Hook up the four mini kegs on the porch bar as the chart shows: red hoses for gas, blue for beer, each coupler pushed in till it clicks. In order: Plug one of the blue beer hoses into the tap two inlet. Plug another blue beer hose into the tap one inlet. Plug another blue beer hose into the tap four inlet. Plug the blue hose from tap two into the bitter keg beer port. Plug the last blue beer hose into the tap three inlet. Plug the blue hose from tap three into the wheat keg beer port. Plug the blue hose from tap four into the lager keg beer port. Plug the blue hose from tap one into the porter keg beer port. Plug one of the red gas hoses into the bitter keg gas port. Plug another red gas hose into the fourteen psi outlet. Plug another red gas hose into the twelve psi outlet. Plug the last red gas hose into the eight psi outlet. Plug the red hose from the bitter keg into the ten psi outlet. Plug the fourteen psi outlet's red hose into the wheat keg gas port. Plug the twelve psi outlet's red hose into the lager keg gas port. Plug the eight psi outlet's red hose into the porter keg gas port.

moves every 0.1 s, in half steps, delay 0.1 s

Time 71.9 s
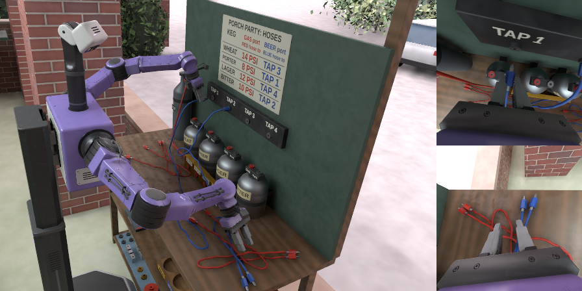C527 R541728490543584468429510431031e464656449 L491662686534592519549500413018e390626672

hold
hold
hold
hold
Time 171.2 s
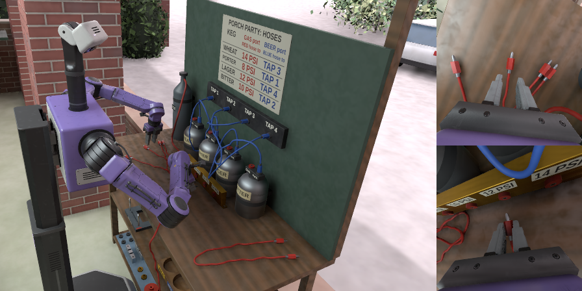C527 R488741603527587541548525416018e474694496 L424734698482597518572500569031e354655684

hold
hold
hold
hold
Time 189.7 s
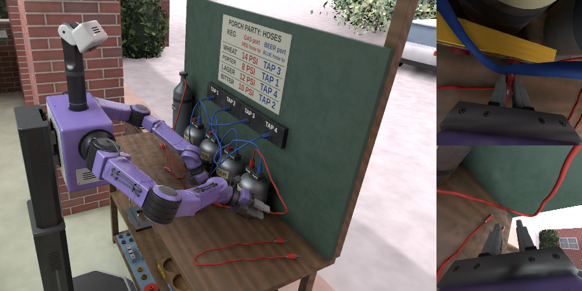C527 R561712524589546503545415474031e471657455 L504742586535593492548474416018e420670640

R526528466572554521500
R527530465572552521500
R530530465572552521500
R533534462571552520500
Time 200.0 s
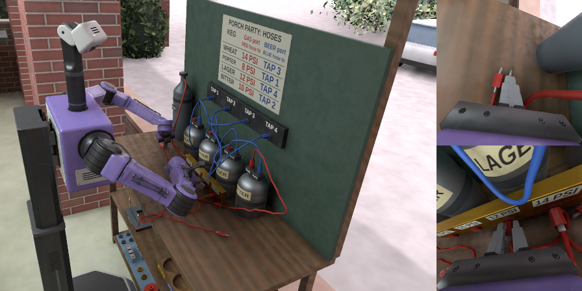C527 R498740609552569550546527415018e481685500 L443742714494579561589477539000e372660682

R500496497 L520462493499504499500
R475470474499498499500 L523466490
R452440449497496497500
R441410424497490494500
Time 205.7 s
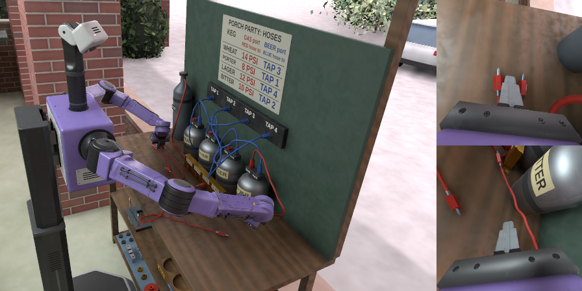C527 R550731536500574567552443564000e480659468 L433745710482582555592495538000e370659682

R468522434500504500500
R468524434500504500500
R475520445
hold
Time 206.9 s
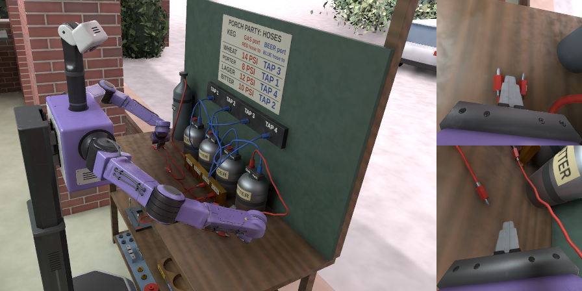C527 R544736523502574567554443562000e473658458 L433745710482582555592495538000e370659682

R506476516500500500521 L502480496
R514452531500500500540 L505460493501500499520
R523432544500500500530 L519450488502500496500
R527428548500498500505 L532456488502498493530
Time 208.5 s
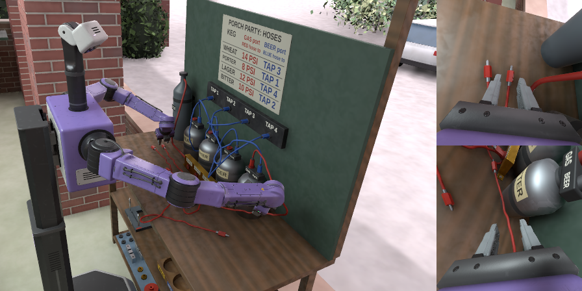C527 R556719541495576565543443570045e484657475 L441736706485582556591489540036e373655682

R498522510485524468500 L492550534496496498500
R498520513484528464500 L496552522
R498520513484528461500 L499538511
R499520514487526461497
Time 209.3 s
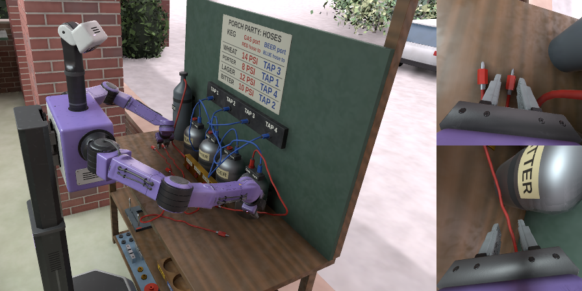C527 R557725545533580551541440569038e479655465 L440745711485583554590489542036e374660681

R519532518
hold
hold
R501500499500500500462 L500500500500500500464
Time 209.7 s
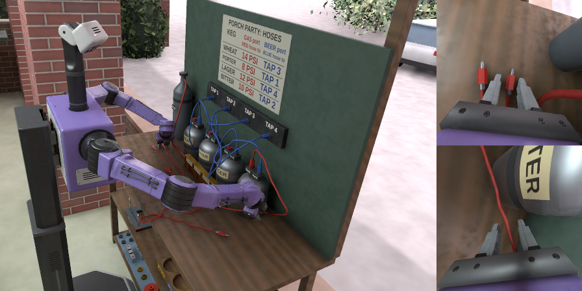C527 R560731548535579550541439568038e481657470 L440745711485583554590489541036e374660681

L500500500
R500500500
hold
hold
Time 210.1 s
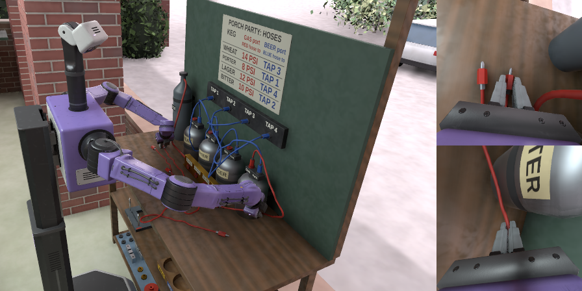C527 R560731548535579550541439568006e481657470 L440745711485583554590489542018e375660681

hold
hold
hold
R491500475500502500500 L494466481e478488506
R483500454 L485436460
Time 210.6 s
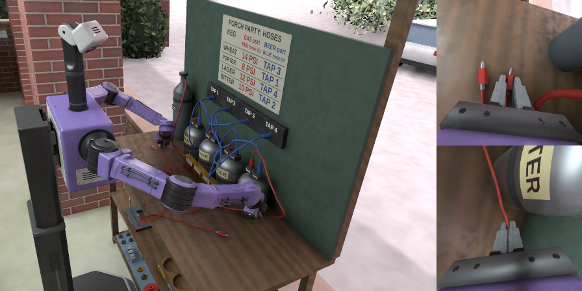C527 R560731548535579550541439568006e481657470 L440745711485583554590489541018e375660681

R474500432 L479416422
R470500425500502500500 L475414391
R469504423500504500500 L475424364
R469508423 L479436353500502503500
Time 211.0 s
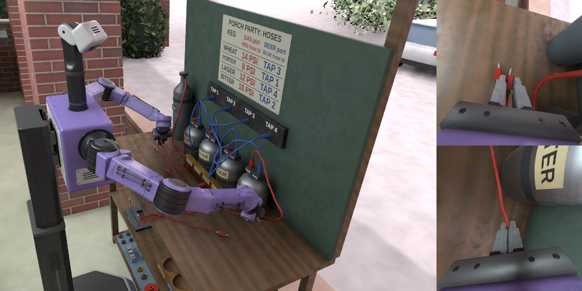C527 R556731538536579549541439568006e477656463 L437733699486583554590489541018e370655683

R469512426500504500500 L494454374500516503500
R466514426500504500500 L510468403500532503500
R464516427500504500500 L526488421499548501500
R466516431501504501500 L537502424497558503500
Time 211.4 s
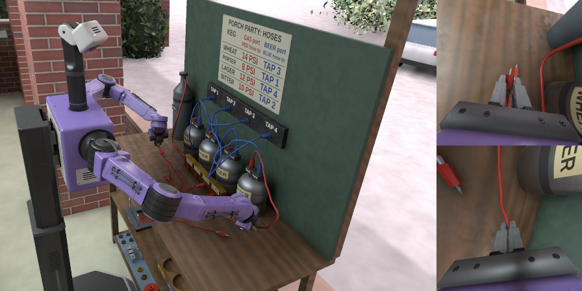C527 R552733527537579548543439567006e471655455 L437726680490582556594490532018e371651683

R474514450501504501500 L547512418497568500500
L555518411497576500500
L556522407499580499500
L555522408500582500500
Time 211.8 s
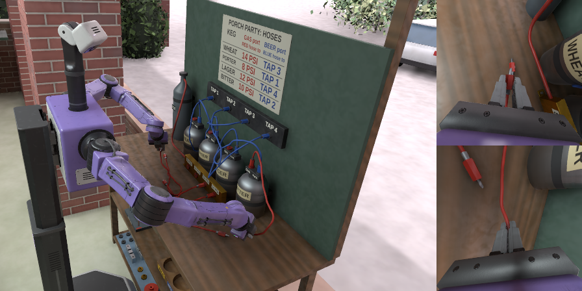C527 R548735519538579548544439566006e465654450 L444728668510583555599490497018e374651682

R499500499 L546520416503582503500
L537518421505584506500
L531518421507582507500
L532520418507582507500
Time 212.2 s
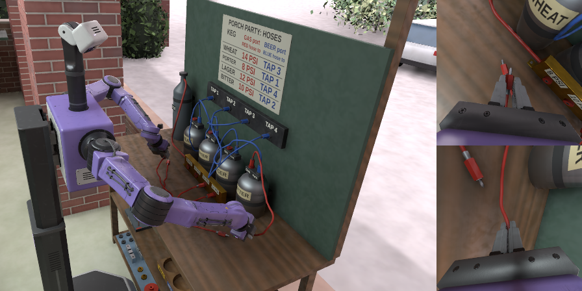C527 R548735519538579548544439566006e465654449 L451731655531583547589493454018e378652681

L538524420507580507500
L548530430504574507500e522518491
L562538455503562506500
L569542481501546504500
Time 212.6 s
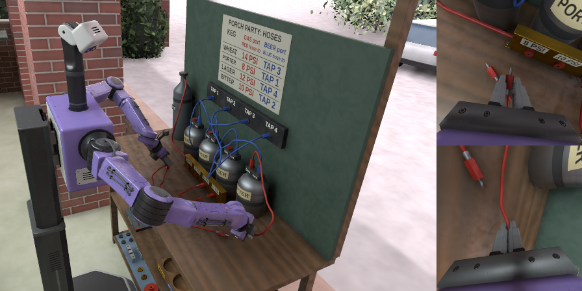C527 R548735519538579548544439566006e465654449 L457735643544583534562499422018e381652680

L555534496500528503500
hold
L514508504500506500500
hold
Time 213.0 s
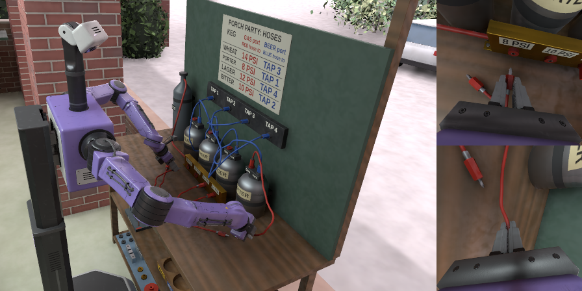C527 R548735519538579548544439566006e465654449 L466740642548584527549500413018e385656678

hold
hold
R497498481500504500500
R492498461500508500500 L500498500
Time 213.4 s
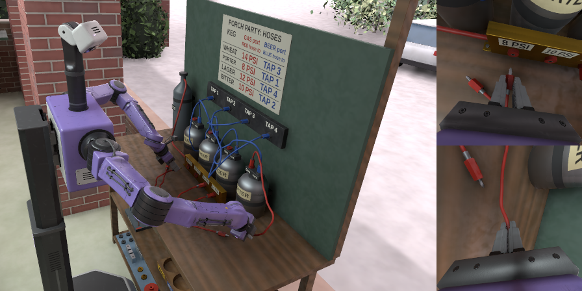C527 R548735519538579548544439566006e465654449 L466740642548583527549500413018e385656678

R488496444500510500500
R487496437500512500500 L500498500
R488496436500512500500 L514500506500498500500
R488496438500512500525 L527500516500496500500
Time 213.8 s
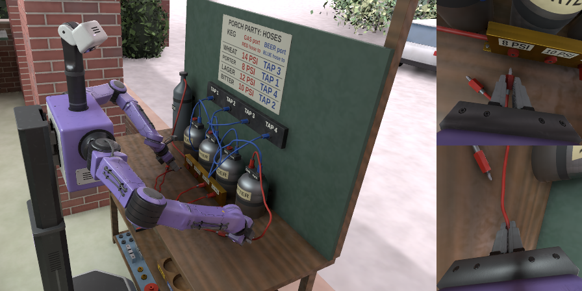C527 R546734511540579546548439563006e461653446 L466740642548583527549500413018e385656678

R491496454500510500500 L537500521500496500500
L537500521
L534500518
R497496500 L532500517
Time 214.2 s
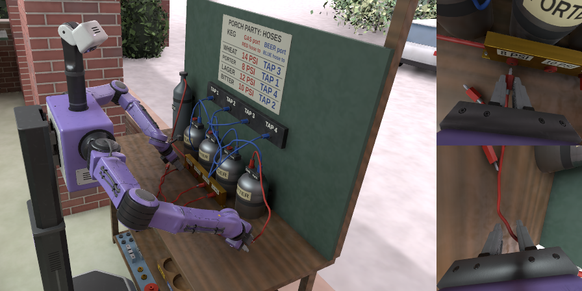C527 R545734504543579544551439561031e456653443 L471740645547584528550500414018e387656677

R492480518501502507500 L532500517
R482466540502504514500 L530498519
R472470568505508533500 L531498520498500504500
R468486590507512550500 L530498519497500505500
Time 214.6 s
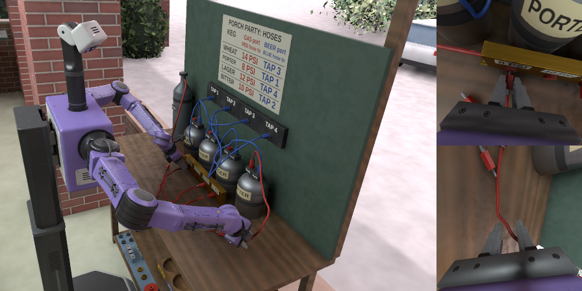C527 R543731507540580544554441560031e456652443 L475740647547584528550500414018e389656676

R464504604508516566500 L526500517500500500500
R464514613510518574500 L525502516505500490500
R464518618511518579500 L525504516509500484500
R462518620511518579500 L519504512510500481500
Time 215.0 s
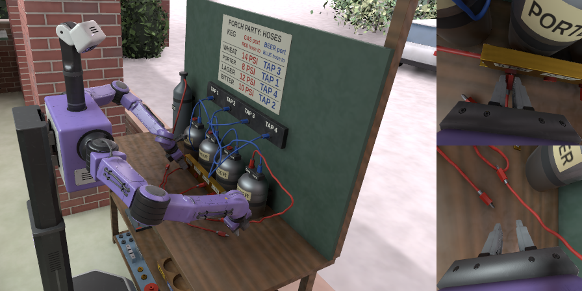C527 R537730522515588546576460552031e464653449 L476740648545585527550500414018e390656676

R461516618511518579500e573524591 L505500503506500489500
R464514613511518576500 L496498498501500499500
R473510583510514556500 L493498495498500504500
R483506550
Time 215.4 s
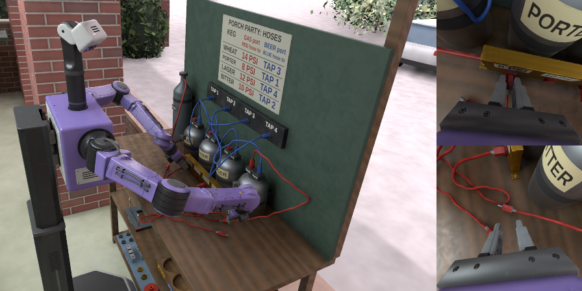C527 R531733540484585551590492542031e477656463 L476740648548583529550500414018e389656676

L493498495499500501500
hold
hold
hold
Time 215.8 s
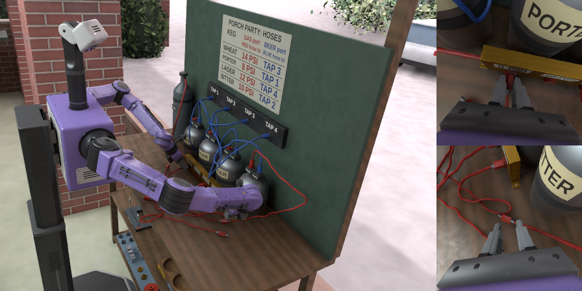C527 R530733544477582553592500539031e480658468 L476740648548583528551500414018e390656676

hold
hold
R497498497
hold
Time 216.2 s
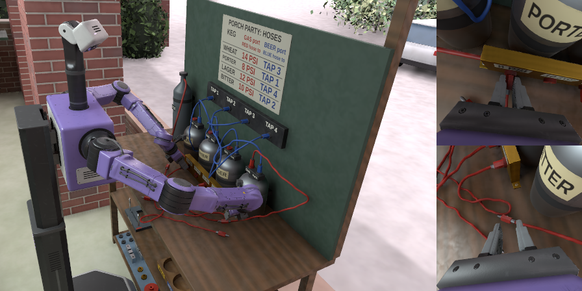C527 R530733544477582553592500540031e480658468 L476740648548583528551500414018e389656676

R497498497
hold
hold
hold
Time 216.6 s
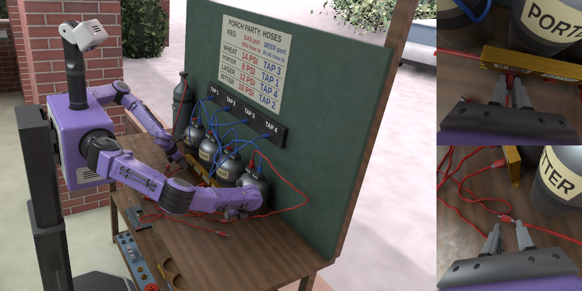C527 R530733544478582553592500540031e479658467 L476740648548583528551500414018e389656676

hold
hold
hold
hold
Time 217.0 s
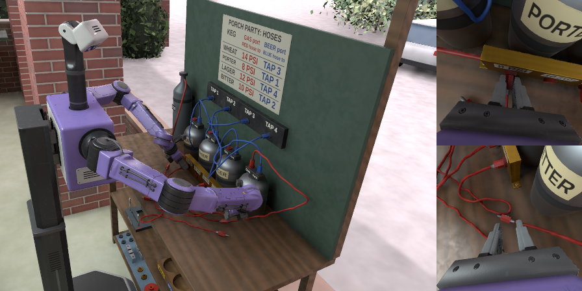C527 R530733544478582553592500540031e479658467 L476740648548583528551500414018e389656676

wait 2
R489474494496486493500 L500498500
R482450489492472485500 L505500503499500501513
R478430485489454475500
R480428483485444471500 L497494500
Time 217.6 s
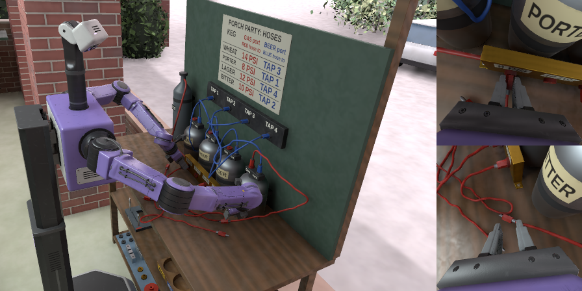C527 R529731543477583551590498544031e479656466 L476740648548583528551500414026e389656676

R487444485483434466500 L474470480500504503500
R491464487481430464500 L450442456500510508500
R498486491481426461500 L432428421497524524500
R503502500481426461500 L427432394496538538500
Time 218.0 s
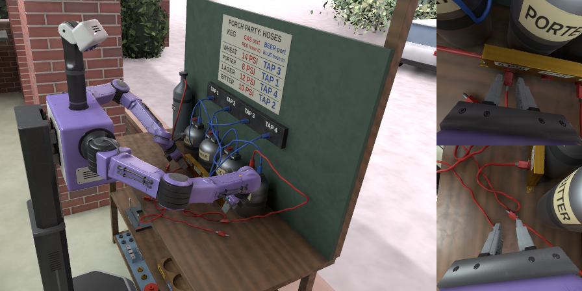C527 R526722541478590538573489567031e479651465 L475738647547584527550500413031e388653677

R515520514482428462500 L432460373494550551500e535454482
R522534528482432465500 L438486362493558558500e559474466
R528552537486440469500 L441506359491562562500
R528562540489450475500 L437514358491564565500
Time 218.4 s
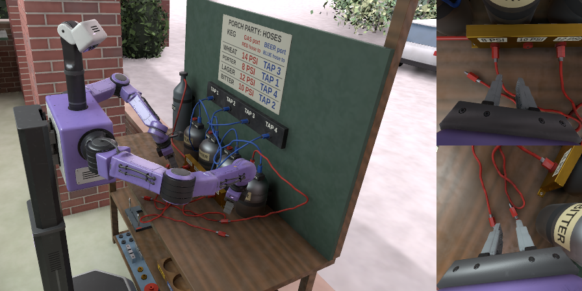C527 R527723542487597520534485593031e481650469 L463729628532593516528507404031e391646675

R520550531492468483500 L427512359492562563500
R512530516 L417508359495562563500
R505512506 L414502362499558562500
R501504501499498499500 L417502365504556561500
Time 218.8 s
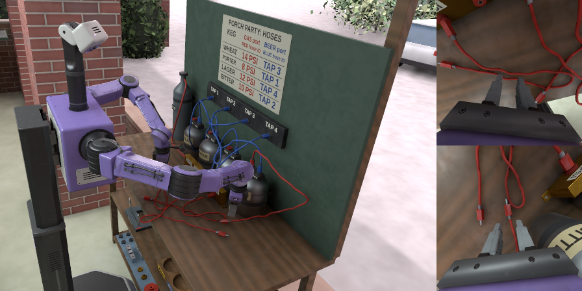C527 R531731547494599513512488599031e485652477 L453731607503600506493507400031e405645666

L429510381505548554500
L442522402504540547500
R500500500 L461520435504526531500
hold
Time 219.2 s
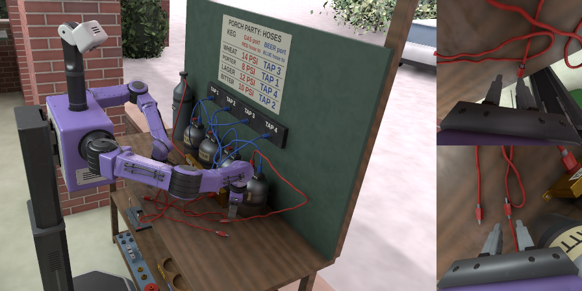C527 R531732547495599512511488599031e485652477 L442732588475596512464502407031e419646649

L491504487501506507500
L496502496
hold
hold
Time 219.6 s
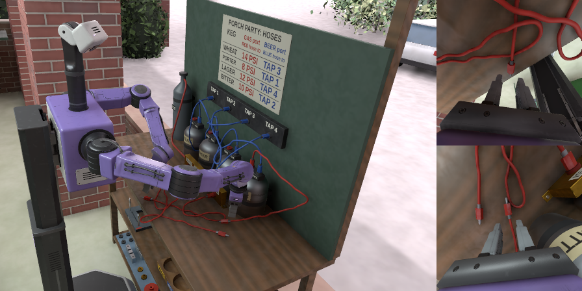C527 R531732547495599512511488599031e485652477 L439734584469594515459501409031e422648644

hold
hold
hold
R501500501
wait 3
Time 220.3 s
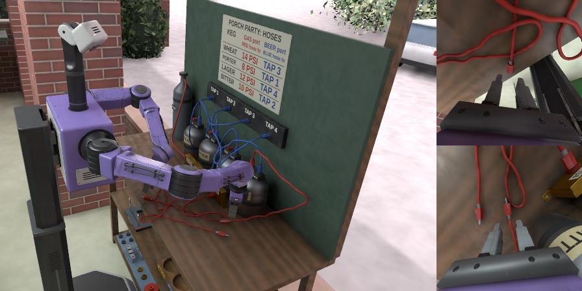C527 R531732547495599512511488599031e485652478 L439734583469594514458500409031e422648644

hold
R489524502501500499497 L500528500500488500500
R478548506 L500556500500478500500
R474564507 L500574500500478500500
R481564509499500499500 L500570500
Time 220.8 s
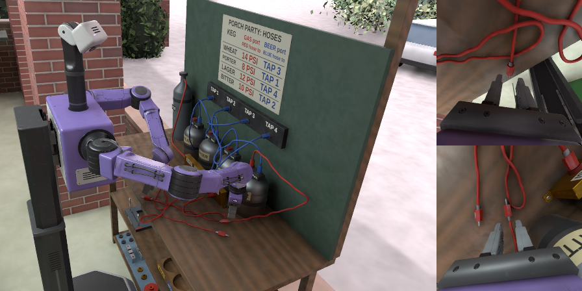C527 R531733548495599513511488599028e485653478 L439736583468594514461500408031e422650644

R493558507 L500550500499492499500
R498548507
R491536505
R480522505
